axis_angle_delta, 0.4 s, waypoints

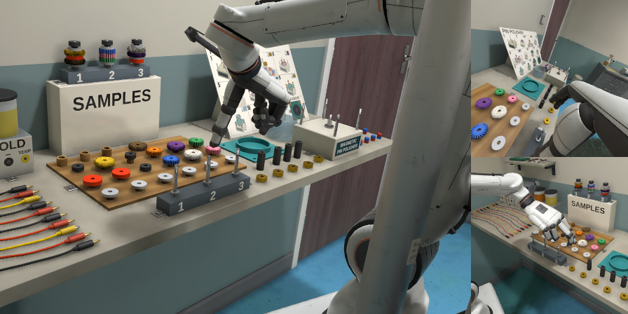R 503 24 133, 26 2 -97, 32 -95 7, 128, tips 23 -10 177, 30 145 178, 7 135 178, -14 57 94, -31 56 84. Base. Camera -360 558 463, 80 -49 -36, -49 -87 10

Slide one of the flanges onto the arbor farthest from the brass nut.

position: 0.0 0.3 -0.1; rotation: -0.04 0.00 1.00 0.5; gripper: 13.6; thumb: -0.2 -0.1 -0.1; index: 0.4 0.0 0.0; middle: 0.2 0.8 0.0; ring: 0.0 0.0 0.0; little: 0.0 0.0 0.0
